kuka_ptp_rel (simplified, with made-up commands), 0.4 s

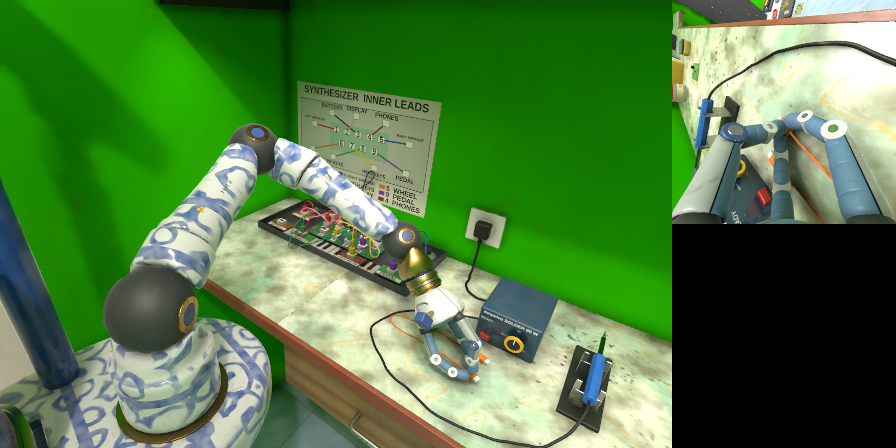R joints -37 66 -69 112 22 28 -111, 458 -278 902, -8 -74 -67, 7 66 -74, 4, tips 0 -5 142, 12 2 145, -12 2 145. Torso joints 524. Base. Camera -34 -445 1427, 61 63 -47, 73 -68 3

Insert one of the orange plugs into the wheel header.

PTP_REL {A1 -1.43, A2 -8.56, A3 -5.89, A4 -4.12, A5 -0.11, A6 18.69, A7 4.20}
GRIP(0.0)
SET_middle({middle_x 1.0, middle_y -0.2, middle_z -0.8})
